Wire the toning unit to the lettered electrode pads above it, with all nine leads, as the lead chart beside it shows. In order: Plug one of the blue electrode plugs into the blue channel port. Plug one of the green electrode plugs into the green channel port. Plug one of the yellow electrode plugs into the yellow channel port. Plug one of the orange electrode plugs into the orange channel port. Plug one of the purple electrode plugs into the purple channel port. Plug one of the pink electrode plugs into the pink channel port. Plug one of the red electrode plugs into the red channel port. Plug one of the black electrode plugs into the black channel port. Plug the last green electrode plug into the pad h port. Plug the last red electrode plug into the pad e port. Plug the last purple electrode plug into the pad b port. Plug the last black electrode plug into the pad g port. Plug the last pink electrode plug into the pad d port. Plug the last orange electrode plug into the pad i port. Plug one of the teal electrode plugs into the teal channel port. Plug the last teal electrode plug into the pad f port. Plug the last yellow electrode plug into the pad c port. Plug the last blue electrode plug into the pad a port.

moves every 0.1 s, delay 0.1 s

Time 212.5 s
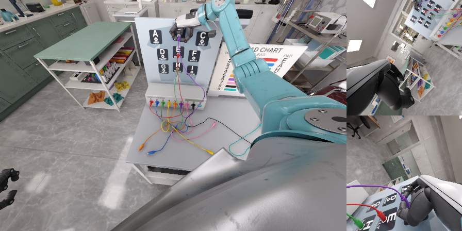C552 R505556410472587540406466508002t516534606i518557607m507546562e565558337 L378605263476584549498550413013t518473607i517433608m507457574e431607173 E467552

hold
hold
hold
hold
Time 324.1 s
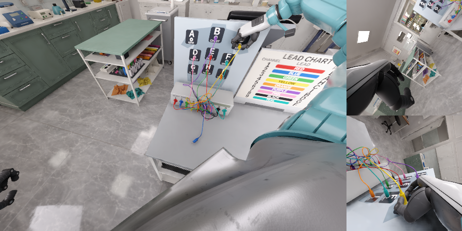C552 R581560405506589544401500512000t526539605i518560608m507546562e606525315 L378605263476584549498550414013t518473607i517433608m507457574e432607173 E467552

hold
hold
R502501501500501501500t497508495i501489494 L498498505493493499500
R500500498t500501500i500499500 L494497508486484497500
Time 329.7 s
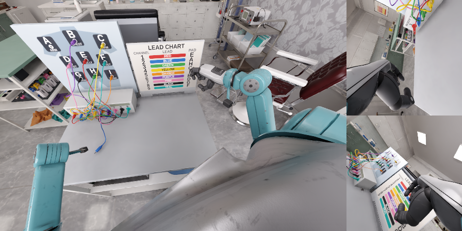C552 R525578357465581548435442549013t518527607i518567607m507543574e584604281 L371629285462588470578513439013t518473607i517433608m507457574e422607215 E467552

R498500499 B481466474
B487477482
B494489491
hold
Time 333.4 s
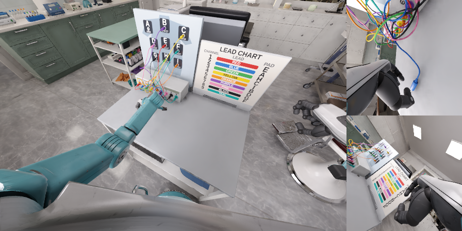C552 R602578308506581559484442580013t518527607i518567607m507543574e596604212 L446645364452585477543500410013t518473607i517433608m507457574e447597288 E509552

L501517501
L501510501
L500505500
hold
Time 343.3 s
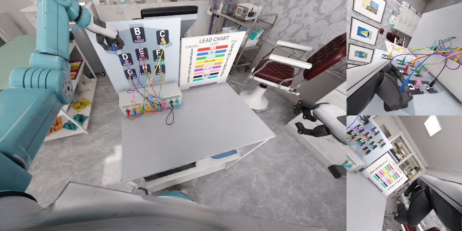C552 R602578308506581559484442580013t518527607i518567607m507543574e596604212 L431561395488591539404500471002t519466606i518443608m507454563e417549311 E509552

L501500503492505498500
L502500503491505497500
L501499502493504498500t500482490i504518487
L500499499
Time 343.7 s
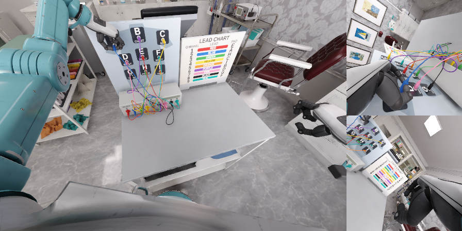C552 R602578308506581559484442580013t518527607i518567607m507543574e596604212 L432562396493595530403500477002t519466606i518443608m507454563e421537313 E509552

L500500498499501500500e505485500
hold
hold
hold
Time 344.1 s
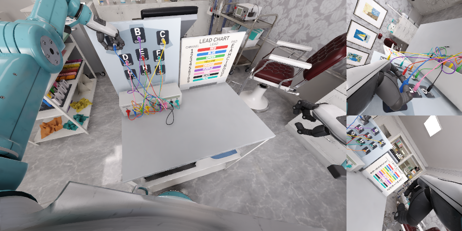C552 R602579309506581559484442580013t518527607i518567607m507543574e596604212 L432562396495596528402501480002t519466606i519443608m507454563e424527313 E509552

hold
hold
hold
L499500499
L497500499 B500500498
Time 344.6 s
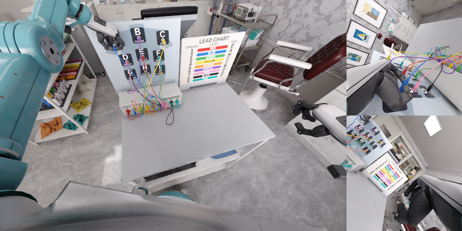C552 R602579309505581559484442580013t518527607i518567607m507543574e595604212 L432562396495596527402500480002t519466606i519443608m507454563e424527313 E509552

L493500498500499500500 B500500495
L489500495499498500500 B500500492
L486500494500497500500 B500500489
L483500492500497500500 B500500485
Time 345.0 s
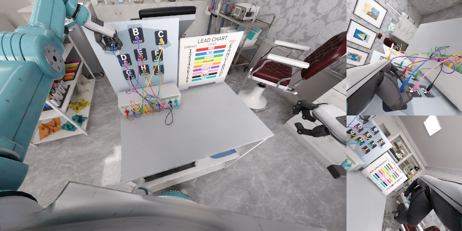C552 R602579309505581559484442580013t518527607i518567607m507543574e595604212 L429562395494596527402500478002t519466606i519443608m507454563e421532313 E509552

L480500491500497500500 B500500483
L477500490500496500500e481515494 B500500481
L476501489500496500500 B500500480
L475501488499496500500 B500500479
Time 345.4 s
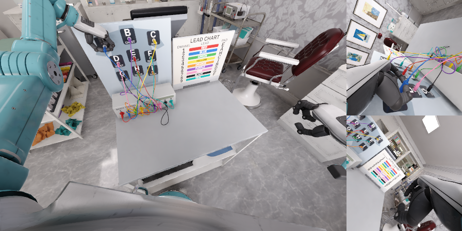C552 R602579309505581559484442580013t518527607i518567607m507543574e595604212 L421562391492596527404500473002t519466606i519443608m507454563e414540311 E509552

L475500487499496500500 B500500479
L476500487500496500500 B501500479
L476500487500496500500 B501500480
L478500488500496500500 B500500481
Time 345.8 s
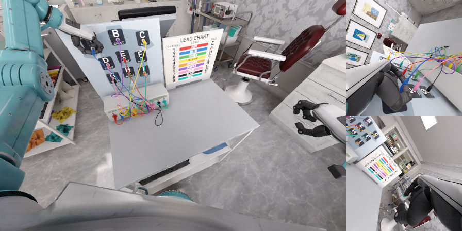C552 R602578308505581559484442580013t518527607i518567607m507543574e596604212 L410562385491596526406500467002t519466606i519443608m507454563e407545308 E509552

L481500489500497499500 B500500483
L484500490500497499500 B500500486
L487500493500497500500 B500500489
L491500495 B500500492
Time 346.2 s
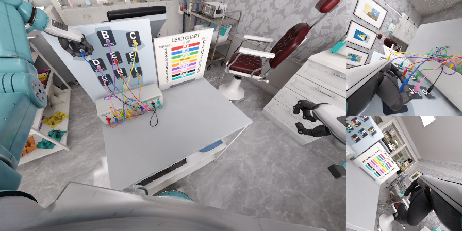C552 R602578308505581559484442580013t518527607i518567607m507543574e596604212 L401562380490596526407501462002t519466606i519443608m507454563e402549305 E509552

L495500496 B500500495
Lt500485492i503516488
L500500500t499489495i502513491m500500499
Lt499494497i502509494
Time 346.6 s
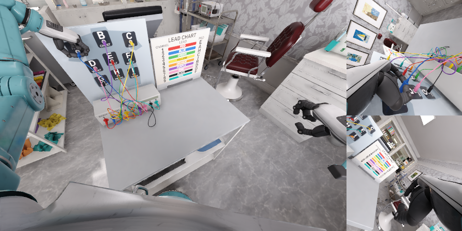C552 R602578308505581559484442580013t518527607i518567607m507543574e596604212 L399562379489596526408500461002t519466606i519443608m507454563e400550303 E509552

hold
hold
Lt501493497m500500501
L499500500500498500500
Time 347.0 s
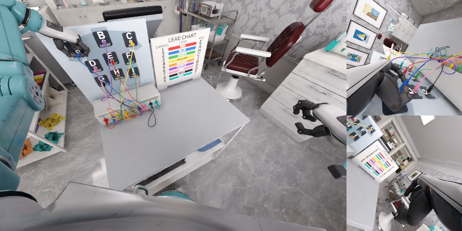C552 R602578308506581559484442580013t518527607i518567607m507543574e596604212 L399562379489596526408500461002t517466606i521443608m507454562e400550303 E509552

L498499500501493501500
L498499499502490501500
L498499499502489501500
L498499500501491501500t502491496i500511492
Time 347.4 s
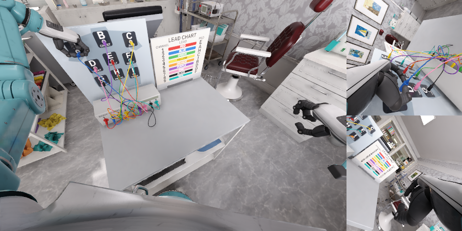C552 R602578308506581559484442580013t518527607i518567607m507543574e596604212 L398561379486595526412500453002t517466606i521443608m507454563e399553302 E509552

L499500500501495501500
L499500500t502493497i500509494
L499500500500500500500
hold
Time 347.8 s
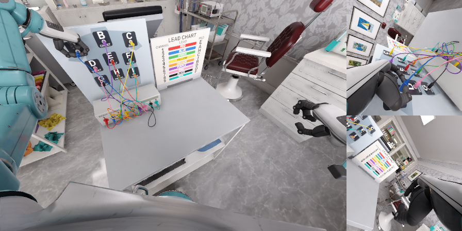C552 R602578308506581559484442580013t518527607i518567607m507543574e596604212 L397561379482595526416500446002t517466606i520443608m507454563e399555301 E509552

hold
L500500501
L499500503
L499500504
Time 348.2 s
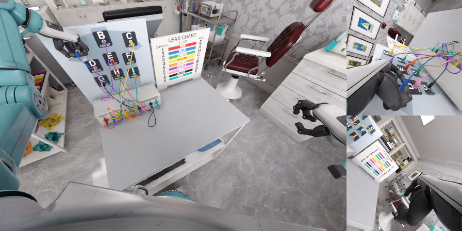C552 R602578308506581559484442580013t518527607i518567607m507543574e596604212 L397561379483595526416500446002t518466606i520443608m507454563e399555301 E509552

L499500504
L499500503
L500501502
L500502502
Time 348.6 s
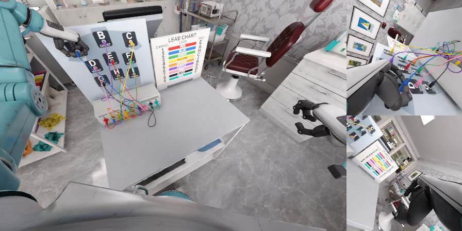C552 R602578308506581559484442580013t518527607i518567607m507543574e596604212 L397561380483595526416500446002t518466606i520443608m507454563e399553302 E509552

L500502502
L500502502t501492497
Lt501490495i502512492
L499500502502501501500t501488494i502513491
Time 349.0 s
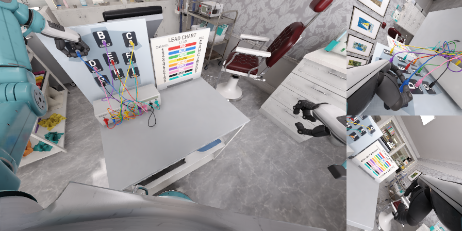C552 R602578309505581559484442580013t518527607i518567607m507543574e596604212 L397562381483595526416500446002t519466606i520443608m507454563e400553302 E509552

L497499502504503502500t501486493i503514490
L495498503505503503500t501484492i504516489
L494498503504503503500t500482491i504517488
L494499503503502502500
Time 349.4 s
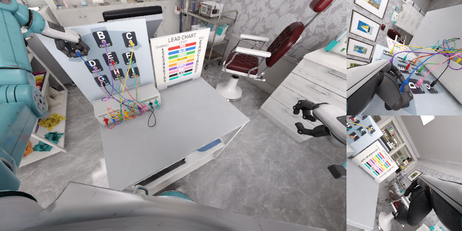C552 R602578309505581559484442580013t518527607i518567607m507543574e595604212 L397561382481593531414500449002t520466606i519443607m507454563e399555302 E509552

hold
L496500503
hold
L496500502500499499500
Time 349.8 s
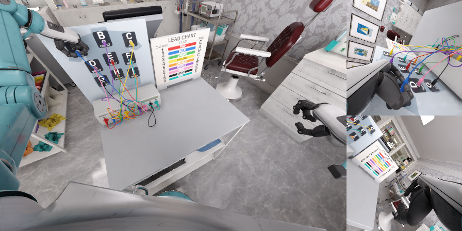C552 R602578309505581559484442580013t518527607i518567607m507543574e595604212 L396561382480592534413499450002t521465606i519443607m507454563e398555301 E509552

L498501500498498498500
L500501497496497498500
L503501494495497497500
L505501493496497497500t499485491i504517488
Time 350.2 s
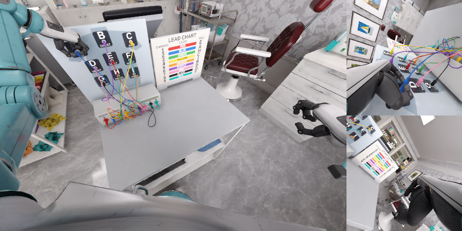C552 R602578308506581559484442580013t518527607i518567607m507543574e596604212 L396561381481593531414500448002t520465606i519443607m507454563e399555301 E509552

L503501495497498498500t498489494i503513491m500500499
Lt497493497i502510494
L500500500t498494497i502509494
Lt499493497
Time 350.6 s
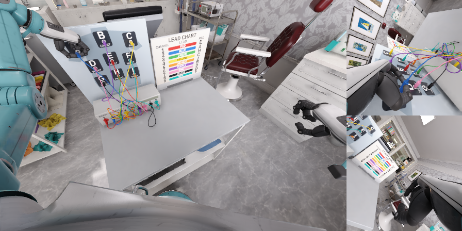C552 R602578308506581559484442580013t518527607i518567607m507543574e596604212 L398562379483595526416500446002t518466606i519443607m507454562e399555301 E509552

hold
hold
hold
hold
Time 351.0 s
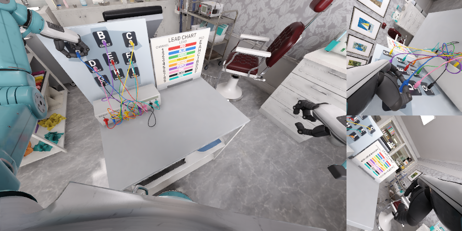C552 R602578308506581559484442580013t518527607i518567607m507543574e596604212 L398562379483595526416500446003t517466606i519443608m507454562e399555301 E509552

L500501502
L501503504
hold
hold
L500500500
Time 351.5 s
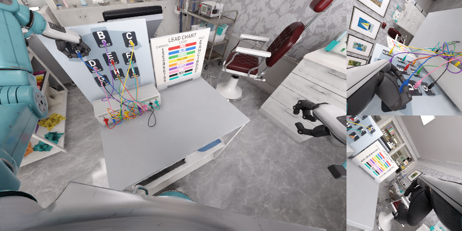C552 R602578308506581559484442580013t518527607i518567607m507543574e596604212 L398562380483595526416500446003t517466606i519443608m507454562e399555301 E509552

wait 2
L500499500
L499499501
L498499502
L498500503
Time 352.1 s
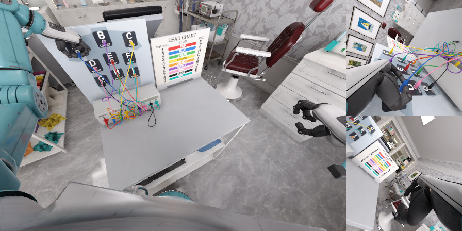C552 R602578308506581559484442580013t518527607i518567607m507543574e596604212 L398562380483595526416500446003t517466606i519443608m507454562e399555302 E509552

L499500503501500501500
L500501503
L500501502501501500500
L501501502
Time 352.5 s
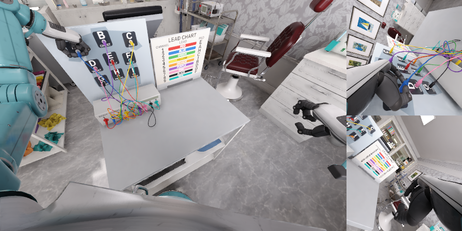C552 R602578308506581559484442580013t518527607i518567607m507543574e596604212 L397562381482595527416499446002t517466606i519443608m507454562e400554302 E509552

L501501501501501501500
L500501501501501501500t500492496i502510493m500500501
L498500502502502501500t500490495i502512492
L497498502503503502500t501488494i503513491
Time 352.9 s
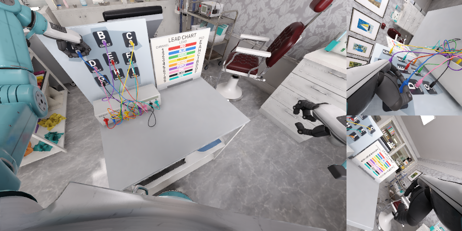C552 R602578308506581559484442580013t518527607i518567607m507543574e596604212 L397563382482594529415500447003t518466606i519443607m507454562e400555302 E509552

L496498502504504502500t500486493i502515490
L497498503504504502500t500483491i500515489
L496498503503503502500t501482490i503517487
Lt500482490
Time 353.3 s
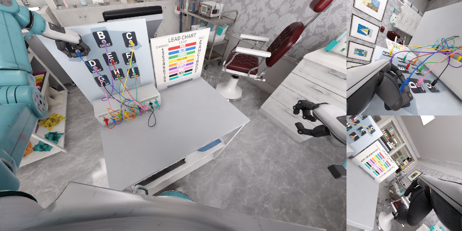C552 R602578309505581559484442580013t518527607i518567607m507543574e595604212 L396562382481592534412500452002t519466606i520444607m507454563e399555301 E509552

L497499502
L497499502500499500500
hold
hold
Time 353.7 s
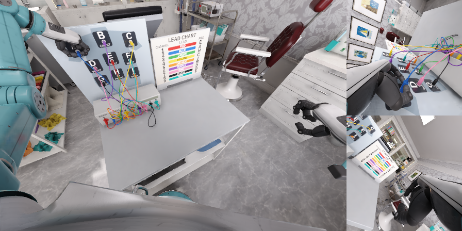C552 R602578308505581559484442580013t518527607i518567607m507543574e596604212 L396562383481592535412500453002t519466606i519443607m507454563e399555301 E509552

L494498502
L491497504501500500500
L490497506
L490498507
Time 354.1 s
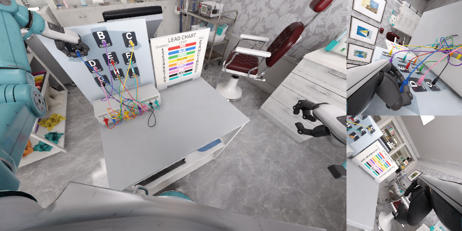C552 R602578309505581559484442580013t518527607i518567607m507543574e595604212 L395562383481592535412500453002t519466606i519443607m507454563e398554302 E509552

L490499508t500482490i504518489
L491499509
L491499508
L492499507
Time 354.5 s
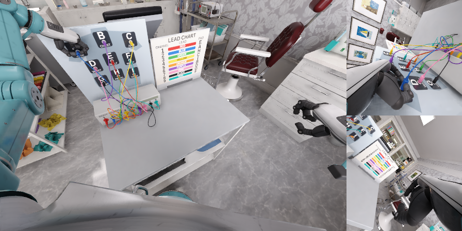C552 R602578309505580559484442580013t518527607i518567607m507543574e595604213 L394561385481592536411500454001t522464605i518442608m507454563e399552303 E509552

hold
hold
L497499502t499491496i502510494
L500499499t500501500i500501500
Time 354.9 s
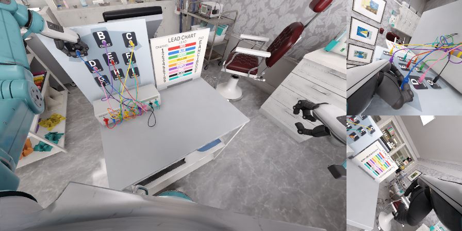C552 R602578309505580559484442580013t518527607i518567607m507543574e595604212 L394561385481591536411500454001t522464605i518442608m507454563e399551303 E509552

L501499499i500499500
L500499499t500502501i500498500
Lt500502501i500498499
Lt500503500i500498499
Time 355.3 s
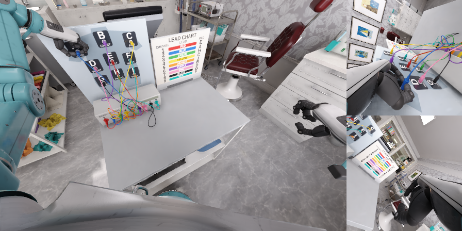C552 R602578308506581559484442580013t518527607i518567607m507543574e596604212 L395561384481591536412500453005t523467606i518440609m507454563e399553302 E509552

L501500499501500501500t497507499i499493499m500501504
L501501498503500502500t496506500i499494500m500502507
L501501497504500502500t496503501m500502507
L501500497504501502500m499501507
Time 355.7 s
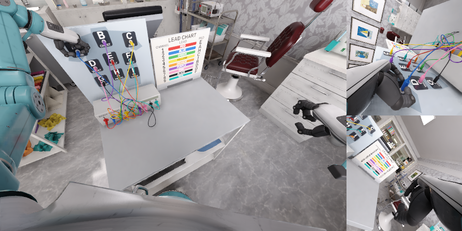C552 R602578308505581559484442580013t518527607i518567607m507543574e596604212 L395561383479590539412500453013t520473606i517434608m507456568e398555301 E509552

L502500498504501502500
L502500498504500502500t499500500m500500503
hold
L500500499501500500500m500500501
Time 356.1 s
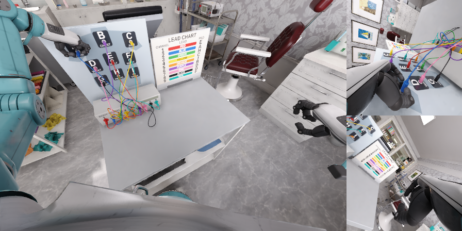C552 R602578308505581559484442580013t518527607i518567607m507543574e596604212 L395561382476587544412500453013t518473607i517433608m506457573e397559299 E509552

hold
hold
Lt500497500i500503500
Lt500495500i501505500
Li501505500
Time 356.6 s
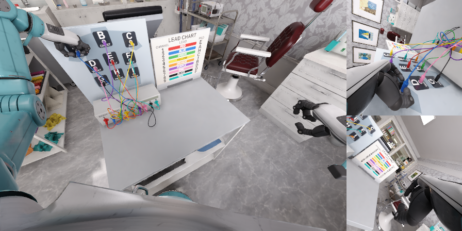C552 R602578308506581559484442580013t518527607i518567607m507543574e596604212 L395561382477587544412500453011t518472606i517434608m506457574e397560298 E509552

Lt500497500i501506500
Li500505500
Lt500499500i500505500
Lt500498500i501506500
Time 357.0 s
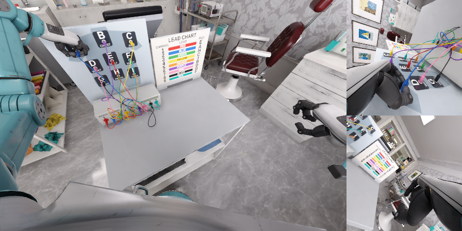C552 R602578308506581559484442580013t518527607i518567607m507543574e596604212 L395561382477587544412500453004t518468607i518441608m506457574e397560298 E509552

Lt500499499i501503498
Lt501491495i502509494m500500498
Lt502484490i503515489m500500497
Lt502482489i503517488m500500497
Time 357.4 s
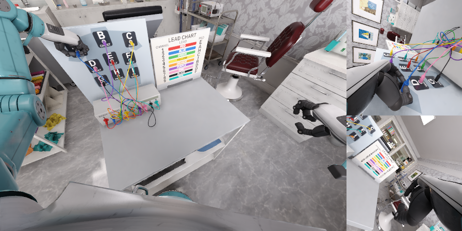C552 R602578308506581559484442580013t518527607i518567607m507543574e596604212 L395561382477587544412500453002t518467606i519443608m506457573e397560298 E509552

Lt502480488i504519487m500500497
Lt502482489i503518488m500500497
Lt501486492i502514491m500500497
Lt501490495i502511494m500500497
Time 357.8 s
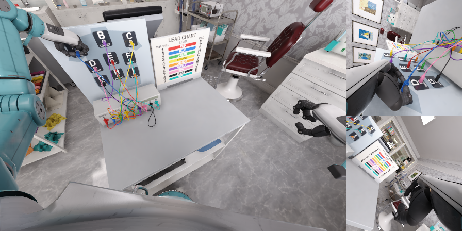C552 R602578308506581559484442580013t518527607i518567607m507543574e596604212 L395561382477587544412500453002t518467607i519443608m506457569e397560298 E509552

Lt501491495i501510494m500500497
L498500503t500489494i500512493m500500497
L495500505t501489494m500500497
L494500507t500488493m500499498
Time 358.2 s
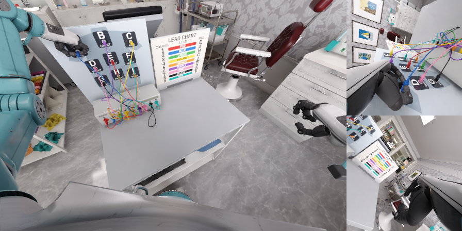C552 R602578309505581559484442580013t518527607i518567607m507543574e595604212 L395561383477587544411500454002t519467607i518442608m506457565e397559299 E509552

L493501508t500486492i503515491m500499498
L493501508t500484491i504516490m500499499
L493501508t500482490i504518488m500499499
Lt500481489i504520487
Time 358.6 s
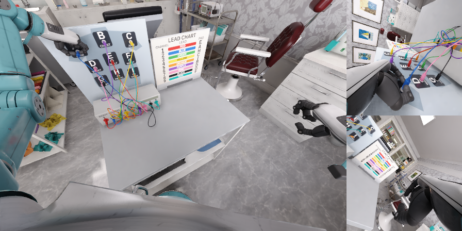C552 R602578309505580559484442580013t518527607i518567607m507543574e595604212 L394561385477587544411500454003t520467606i518442608m506456563e397557300 E509552

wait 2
Lt500481488
Lt499485492i503515491
L498501500t500495497i501506497
L501500498t500501500i500499500
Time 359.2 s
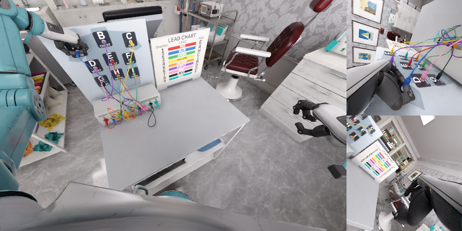C552 R602579309505581559484442580013t518527607i518567607m507543574e595604212 L394561385477587544411500454003t520467607i518443608m506455563e397557300 E509552

L501499498t500502500
Lt501503501i500498500
Lt501503500i500497500
L501499500t500506501i499493499m500501502
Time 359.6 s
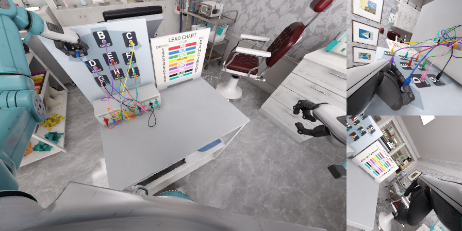C552 R602578308506581559484442580013t518527607i518567607m507543574e596604212 L394560385477587544412500453005t520468607i518441609m506455563e398557300 E509552

L501500499t498504499i499493499m500501506
L502501497m500502507
L502502496m500501507
L502502496t499499500m500500506
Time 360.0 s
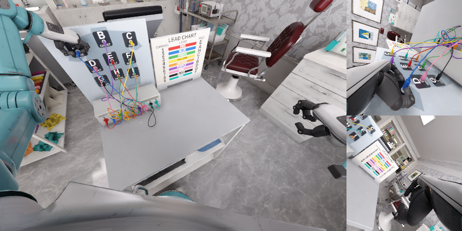C552 R602578308506581559484442580013t518527607i518567607m507543574e596604212 L395560384477587544412500453013t519473606i517434608m506456568e397558299 E509552

L502501496
L502500497
L501500498
Lm500500501
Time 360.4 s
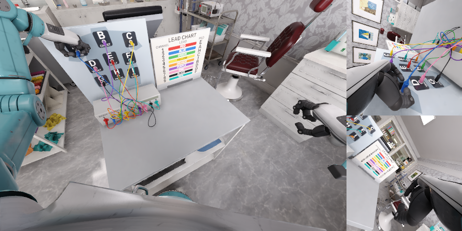C552 R602578308506581559484442580013t518527607i518567607m507543574e596604212 L396561382477587544412500453013t518473606i517433608m506457573e397560298 E509552

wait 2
Lt500495500i501505500
hold
Li501505500
Li500505500
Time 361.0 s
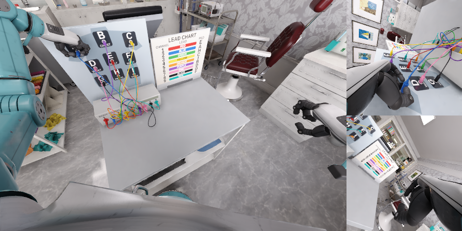C552 R602578308506581559484442580013t518527607i518567607m507543574e596604212 L396561382477587544412500453008t518469606i518437608m506457574e397560298 E509552

Li500505500
Lt500498500i500505500
Lt500497500i501505500
Lt500498499i501503499
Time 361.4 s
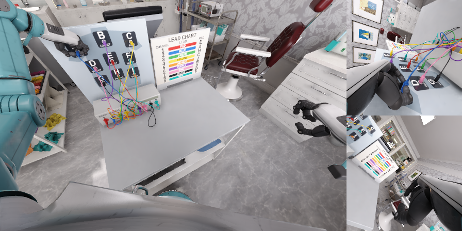C552 R602578308506581559484442580013t518527607i518567607m507543574e596604212 L396561382477587544412500453003t518467607i518442608m506457574e397560298 E509552

Lt501491495i502509494m500500497
Lt502484490i503515489
Lt502481488i503517487m500500497
Lt502480488i504519487m500500497
